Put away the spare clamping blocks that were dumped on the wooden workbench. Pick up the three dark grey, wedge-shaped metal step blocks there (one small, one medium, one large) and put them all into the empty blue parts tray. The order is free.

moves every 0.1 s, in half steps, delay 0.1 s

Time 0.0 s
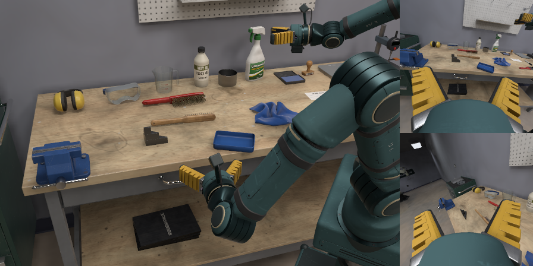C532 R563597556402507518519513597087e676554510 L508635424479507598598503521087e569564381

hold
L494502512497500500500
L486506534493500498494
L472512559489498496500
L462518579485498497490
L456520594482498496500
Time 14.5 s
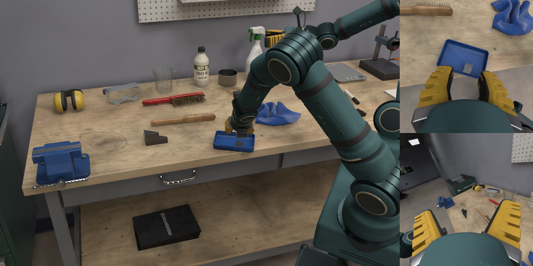C532 R559600555402510518519513597087e672554513 L538670525501577564600500498046e552572437

R405552485499502483500 L471476396500478500500
R408550485499502483497 L471480399500480500503
R431538489499500486500 L478484426500486500500
R454526492500500490500 L485490448500490500500
R466518496500500493500e462504506 L489494463500494500500
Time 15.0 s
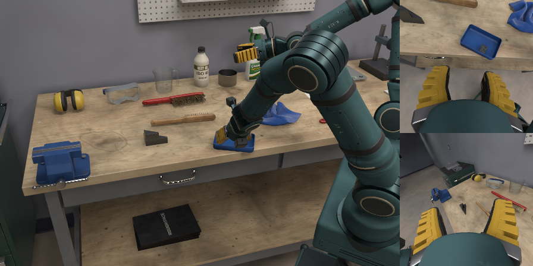C532 R535612552405526518522510597077e653556528 L530662499488576564598500517056e557565413

R468518494500500493500e458498492 L489494466500494500500
R466518491500500493500e456498486 L489492463500492500500
R460522493500502493496e447500483 L488490454500490500504
R441534492499502488500e423502478 L480484435500486500500
R422542487501500484493e403508471 L474480417501484502509
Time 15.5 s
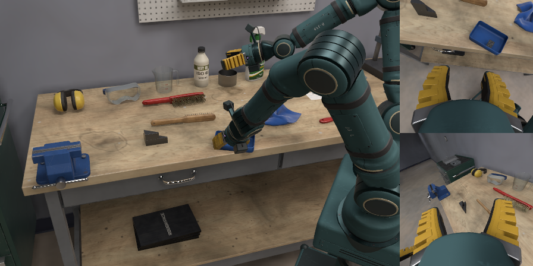C532 R526617550407532518523510597077e641557526 L527660489484576563597501524056e561563405

R412548484499500483500e394516467 L470480405503482500500
R408552485498502481495e392526464 L471478399502480499514
R408558485498502481500e392534464 L471476399500478500500
R408562485500500480496e396544469 L469476397500478500504
R413566486500500480500e405552482 L469478397500480500500
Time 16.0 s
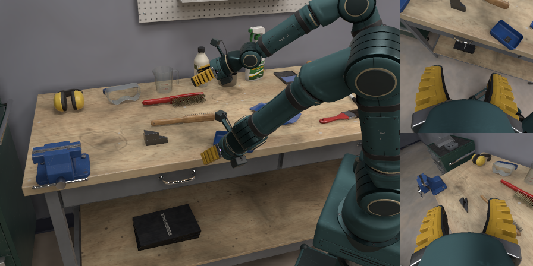C532 R500632546414548518524507597065e613562518 L518653461471575560590501543075e576558393

R416570486498502481496 L469478397500480500504
R419572489498502481500 L469476397500478500500
R421576490498502481495 L469476397500478500504
R424582490497502480500e429590532 L469476397500480500500
R429582489498502481496e435598537 L470478405500482500500
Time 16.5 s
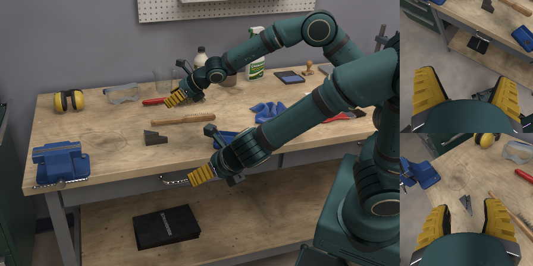C532 R478651542425564518526503597058e590580518 L510647433460574553580500560084e589555386

R432586497498502481500e435608527 L475482421500484500503
R438582495498500484497 L483488445500488500500
R452570494497500487500 L491494472
R468552497498502491500 L497498492500498500500
R484528502499502496500 L500500500
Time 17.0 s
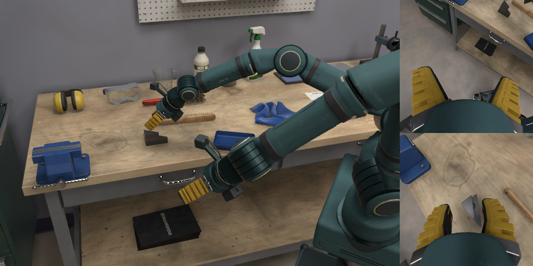C532 R461672540436575517527500596054e573607523 L505643417454574549573500568087e593555385

hold
hold
hold
R485514504
R473530508
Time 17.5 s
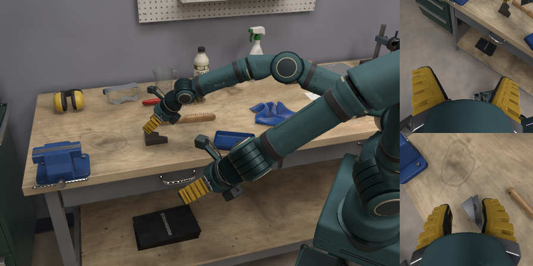C532 R460674540437576518527500596054e571612523 L505643417454574549573500568087e593555385

R478544507
R488546504
R496534501500500500500
R498524501
hold
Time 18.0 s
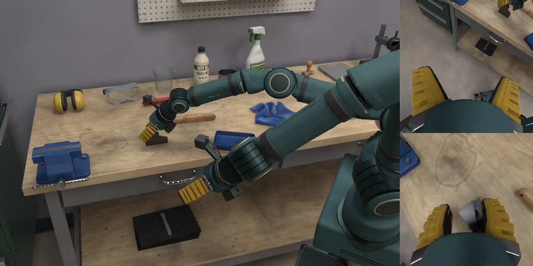C532 R456684541437576518527500596054e567625522 L505643417454574549573500568087e593555385

R500504500
hold
R500500500500500500460
R500500500500500500460
R500500500500500500460
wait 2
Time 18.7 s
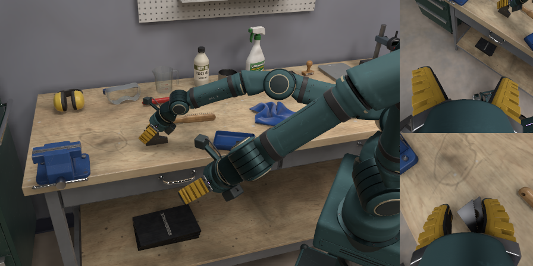C532 R456685541437576518527500596054e567626522 L505643417454574549573500568087e593555385

hold
R500500500500500500460
R500502500500500500490
R500502500500500500490
R500502500500500500490
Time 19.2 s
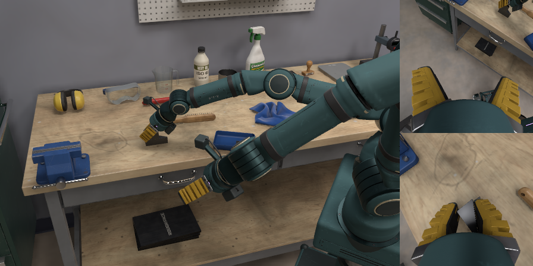C532 R456685541437576518527500596027e567626522 L505643417454574549573500568087e593555385

R500502500500500500490
hold
hold
hold
hold
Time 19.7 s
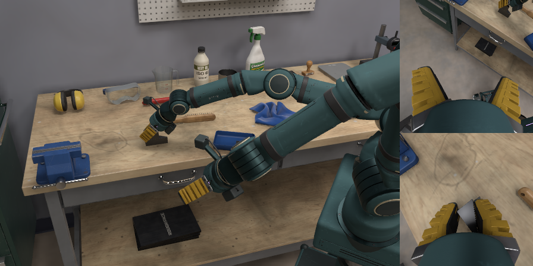C532 R456685541437576518527500596027e567626522 L505643417454574549573500568087e593555385

R500488500
R503474500500502500500
R516456501500514500500
R534450499500526500500
R561458501500530500500e523392465
R584476504500532500500
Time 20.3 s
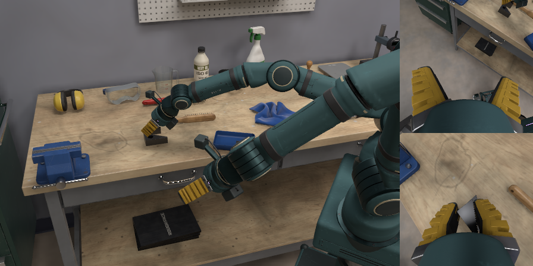C532 R459678541439576524536500593027e569615520 L505643417454574549573500568087e593555385

R598490506500534500500
R605496505500536497500
R605498505500536497500
R605498505500536497500
R605498505502536499500
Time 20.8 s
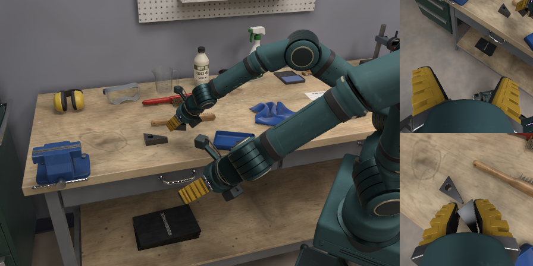C532 R482675542448576539561500579027e577590503 L505643417454574549573500568087e593555385

R602500505500536500500e522470420
R602500505500536500500e521476426
R604500504500536497500e523480435
R604500504500534497500e523482445
R606502504502534499500e526480458
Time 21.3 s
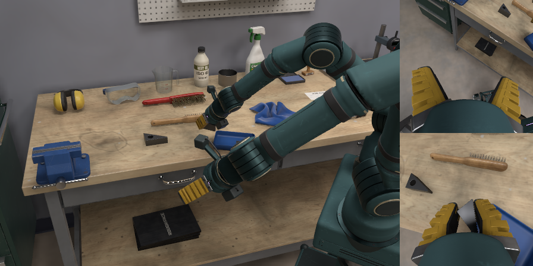C532 R513674544465576555585501553027e583581483 L505643417454574549573500568087e593555385

R604506504502534499500e522484463
R598512503500534497500e516494465
R578514503500530497500
R554514501500522500500
R531510501500512500500
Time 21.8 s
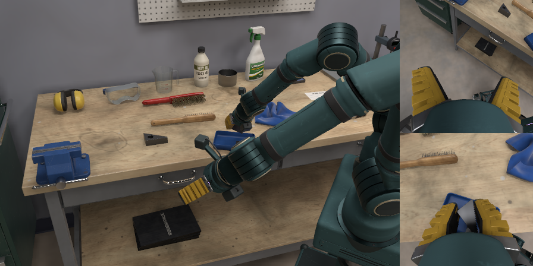C532 R539676545483576563597500525027e588578472 L505643417454574549573500568087e593555385

hold
hold
hold
R500522500
R500542500
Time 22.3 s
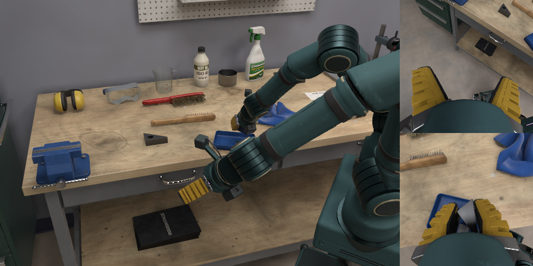C532 R543678545487576564598500520027e588579471 L505643417454574549573500568087e593555385

R499544498
R499534498
R502526499
R502522499
R500516500
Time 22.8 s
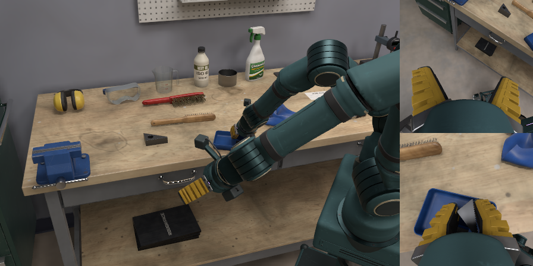C532 R543688545487576564598500520027e582588467 L505643417454574549573500568087e593555385

R500510500
hold
hold
R500500500500502500500
hold
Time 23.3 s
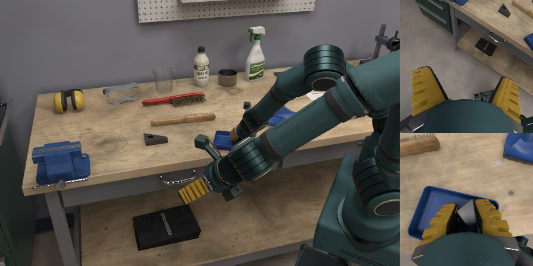C532 R543690545487576564598500520027e580590467 L505643417454574549573500568087e593555385

hold
R500500500500500500515
R499500498500500500514
hold
hold
hold
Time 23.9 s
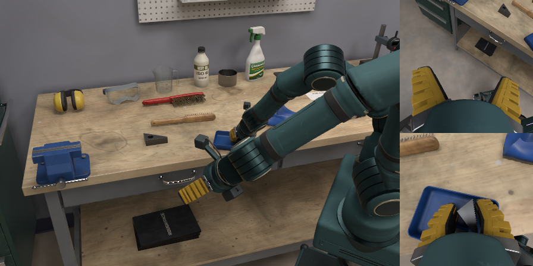C532 R543690545487576564598500519039e580590467 L505643417454574549573500568087e593555385

hold
hold
hold
R501478502
R498456501500496500500
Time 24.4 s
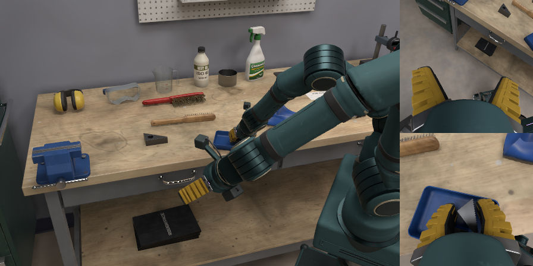C532 R543690545488576564598500519037e580590467 L505643417454574549573500568087e593555385

R490450500499484498500
R479454499499472498503
R460464500499466498500
R442472499499462498504
R426484499499460498500
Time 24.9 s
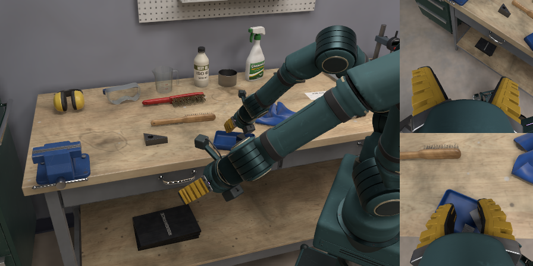C532 R536678544475577559592499540043e587580472 L505643417454574549573500568087e593555385

R419494499499462498500
R419500499499462498500
R419500499499462498500
R420500498497462500500
R418502498497460500504
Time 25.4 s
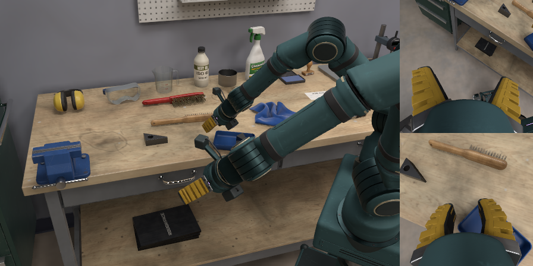C532 R515677544457578546572498570043e585579487 L505643417454574549573500568087e593555385

R420502498499462498500
R420500498499462498506
R419500499497460500500
R417500500497460500500
R416502499497462500500
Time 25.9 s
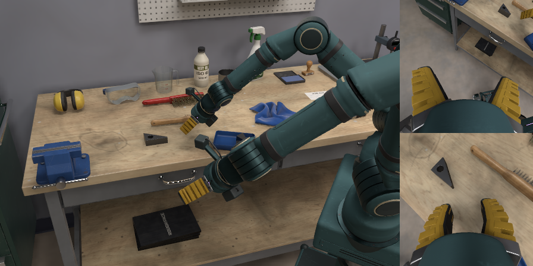C532 R493677544445579527542498591050e584584516 L505643417454574549573500568087e593555385

R415504497497462500500
R418510498497462500500
R424516500497462500503
R442518499497468500500
R459518499498476501500
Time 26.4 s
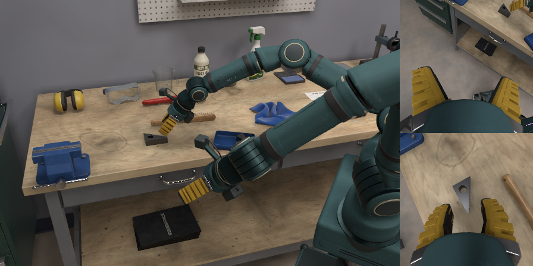C532 R471679544441580506509499600050e580609538 L505643417454574549573500568087e593555385

R478512497498486501500
hold
R500502500500498500500
R502502499
hold
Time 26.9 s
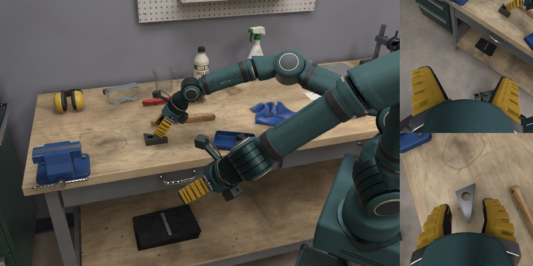C532 R467680544440580500500500600055e578619540 L505643417454574549573500568087e593555385

hold
R487520500
R474542499
R476554498494500499500
R486550501491500502500
